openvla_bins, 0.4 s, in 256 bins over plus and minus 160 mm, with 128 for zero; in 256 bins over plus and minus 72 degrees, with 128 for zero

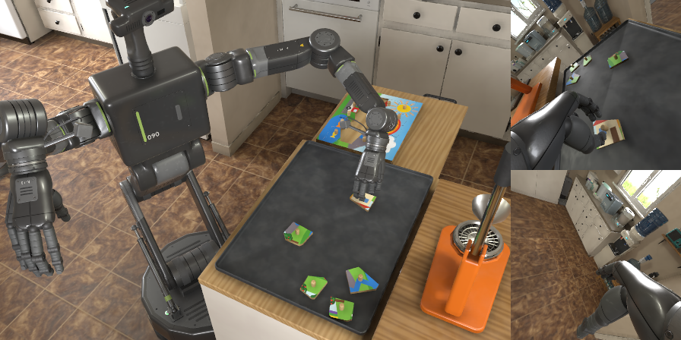R -346 126 850, 8 73 68, 14 67 -73, 96, tips 15 -12 123, 21 106 124, 4 106 125, -13 107 122, -28 104 102. L 320 63 1434, 8 72 69, 40 -66 64, 27, tips 15 -26 124, 24 -67 125, 6 -68 125, -10 -41 66, -21 -39 60. Base. Camera 1102, -8 -73 -68

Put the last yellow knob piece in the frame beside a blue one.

128 128 128 128 128 128 255 128 128 128 128 128 128 128 128 128 128 128 128 128 128 128 128 129 129 128 128 128 72 128 128 128 128 128 128 128 128 128 128 128 128 128 128 128 128 128 128
